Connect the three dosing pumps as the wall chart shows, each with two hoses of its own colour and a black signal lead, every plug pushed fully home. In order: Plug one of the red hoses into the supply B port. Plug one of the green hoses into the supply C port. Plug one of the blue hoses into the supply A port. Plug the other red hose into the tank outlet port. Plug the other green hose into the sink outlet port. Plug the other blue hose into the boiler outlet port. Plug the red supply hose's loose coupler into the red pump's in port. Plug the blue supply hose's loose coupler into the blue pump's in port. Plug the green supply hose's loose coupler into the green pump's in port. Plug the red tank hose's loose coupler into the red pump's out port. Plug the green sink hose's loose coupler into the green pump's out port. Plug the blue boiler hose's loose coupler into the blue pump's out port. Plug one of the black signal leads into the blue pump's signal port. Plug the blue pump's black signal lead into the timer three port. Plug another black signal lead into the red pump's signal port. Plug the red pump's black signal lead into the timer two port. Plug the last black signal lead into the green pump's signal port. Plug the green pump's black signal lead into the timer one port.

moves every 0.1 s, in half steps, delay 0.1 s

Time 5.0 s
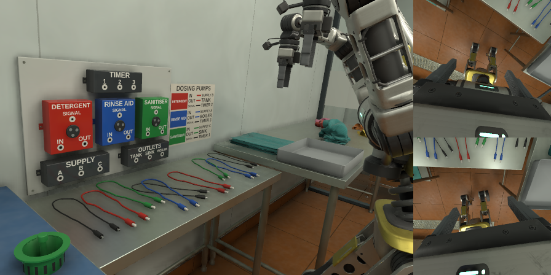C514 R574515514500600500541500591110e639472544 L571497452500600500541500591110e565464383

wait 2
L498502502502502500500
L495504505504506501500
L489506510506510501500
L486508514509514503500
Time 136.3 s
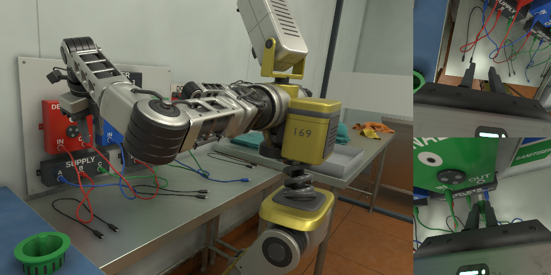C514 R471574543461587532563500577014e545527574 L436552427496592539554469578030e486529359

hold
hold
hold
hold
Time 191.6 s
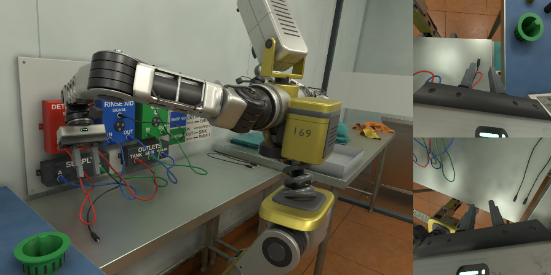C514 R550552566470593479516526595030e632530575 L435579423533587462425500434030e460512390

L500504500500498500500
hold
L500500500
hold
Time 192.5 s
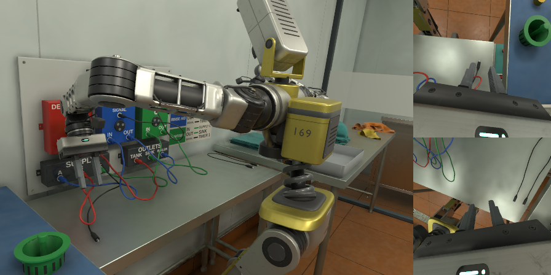C514 R550552566470593479516526595030e632530575 L437584420533587463426500433030e461514387

L509582490e496540499
L503584495e491536510
L500572500e490532514
L500556500e492526512
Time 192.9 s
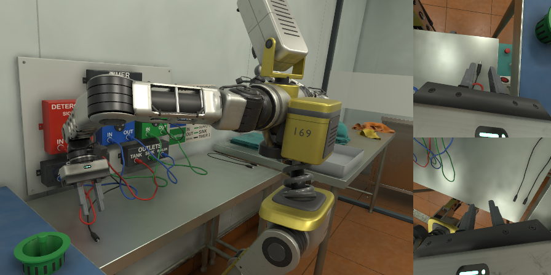C514 R550552566470593479516526595030e632530575 L439604418534586463427500432030e460524388

L500534500e495516507
L500516500
L498506502
hold
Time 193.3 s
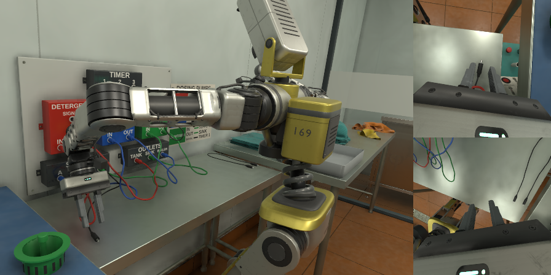C514 R550552566470593479516526595030e632530575 L439608418534586463427500432030e459526389

hold
hold
L498520500
L496538503500502500500
L498540502
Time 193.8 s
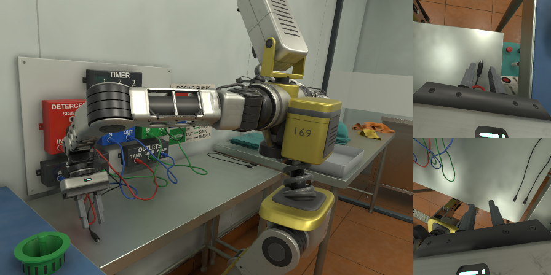C514 R550552566470593479516526595030e632530575 L439610419534587463427500432030e459526390

L498532500
L500520500
L500508500500500500470
hold
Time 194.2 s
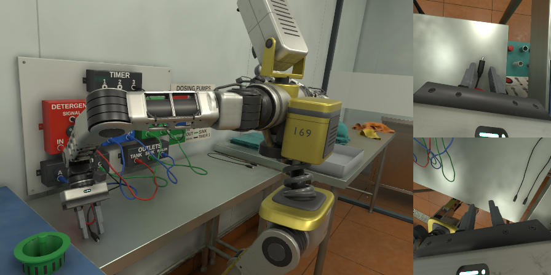C514 R549552566470593479516526595030e632530575 L438617419534586463426500433030e458529393

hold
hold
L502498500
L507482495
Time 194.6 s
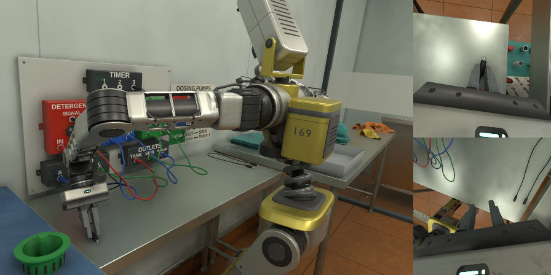C514 R550552566470593479516526595030e632530575 L438617419534586463426500433011e458529393

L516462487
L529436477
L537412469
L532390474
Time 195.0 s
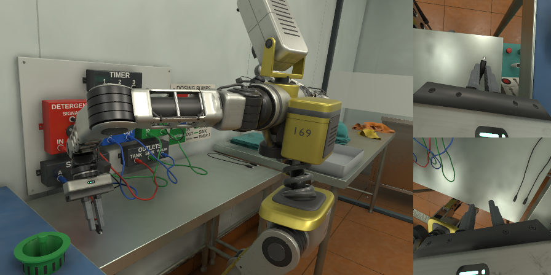C514 R549552566470593479516526595030e632530575 L443607415533587463426500433012e461526386

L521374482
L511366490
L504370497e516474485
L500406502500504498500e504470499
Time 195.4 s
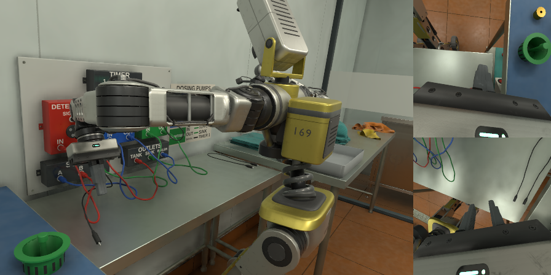C514 R550552566470593479516526595030e632530575 L447580412533587463426500433000e469523374

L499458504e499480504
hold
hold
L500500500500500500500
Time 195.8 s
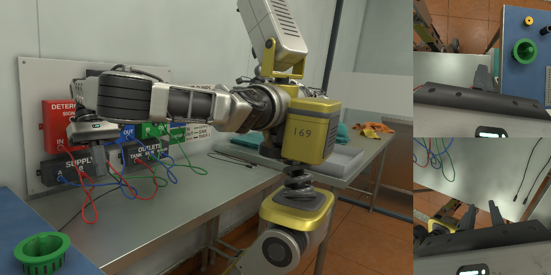C514 R549552566470593479516526595030e632530575 L447571413533587463425500434000e470519374

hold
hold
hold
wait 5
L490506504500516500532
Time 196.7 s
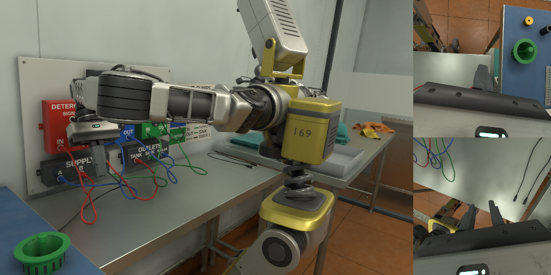C514 R550552566470593479516526595030e632530575 L447571413533587463425500434000e470519374

L477512508500534500500
L464518512500554500500
L456524516502568502500
L452526518502576502500
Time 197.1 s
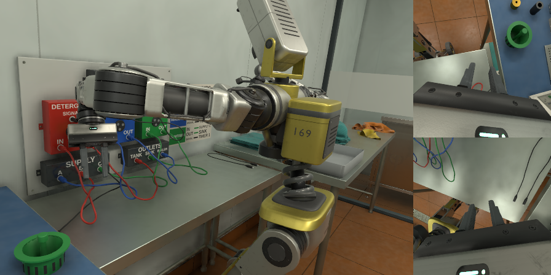C514 R550552566470593479516526595030e632530575 L441574415520587455408500460032e467517377

L450528518500578502500
L448534517500574500500e492496512
L448542515502568500500e495498507
L447558513502554500500e492506512
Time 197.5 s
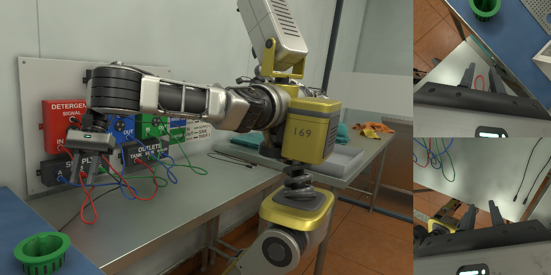C514 R550552566470593479516526595030e632530575 L429583419490588453402500521032e464517382

L451576510502538500500e487524516
L454586506502522502500e483534521
L458588501500512502500e482536525
L467572499e484532525
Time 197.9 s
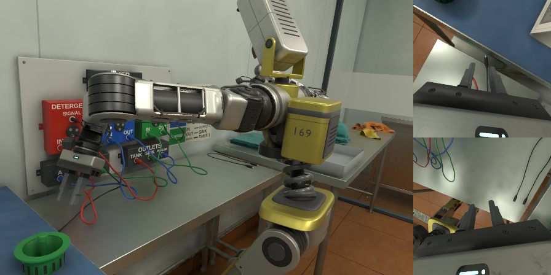C514 R549552566470593479516526595030e632530575 L420598420481588456408500539032e462521385

L480550499502502500500
L490528500
L494512501
L498504500
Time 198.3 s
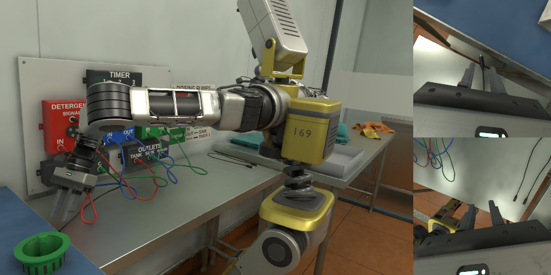C514 R550552566470593479516526595030e632530575 L416607420481588456409501541032e459526389

hold
hold
hold
L496522490500500500503
L491542483
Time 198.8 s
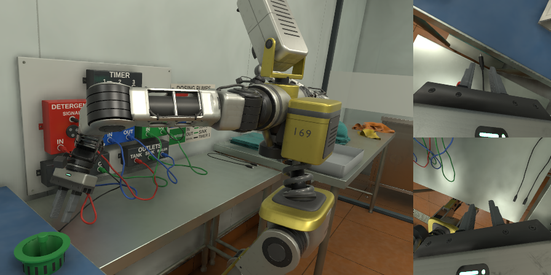C514 R550552566470593479516526595030e632530575 L415608420481588457409500541032e459526389

L491546481
L493536485
L496522490
L499510496
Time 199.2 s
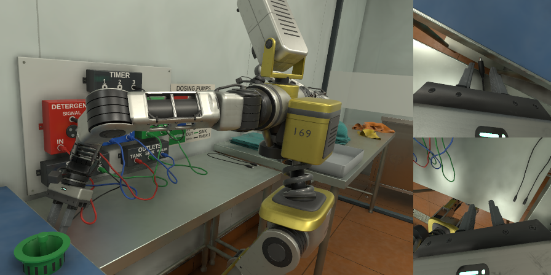C514 R550552566470593479516526595030e632530575 L414617416481588456409500541035e459529390

hold
L500500500
L500500500500500500465
hold
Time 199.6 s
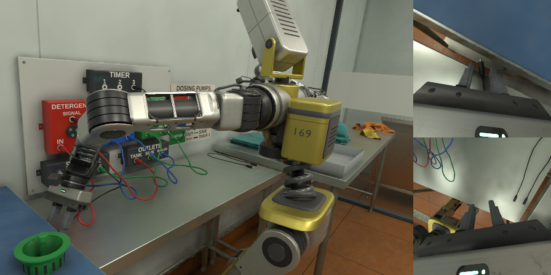C514 R550552566470593479516526595030e632530575 L414618416481588457409500541035e459529391

L500500500
hold
hold
hold
L505482505
